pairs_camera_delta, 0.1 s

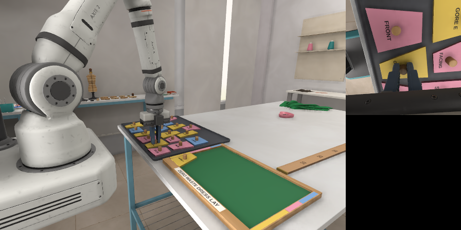R -71 103 765, -1 97 26, 88 -12 47, 12. Base. Camera 318, 0 -97 -25

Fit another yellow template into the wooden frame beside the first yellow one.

position x=+2 y=-15 z=-7 grip=-12 | base forward=+0 left=+0 turn_left=+0.0
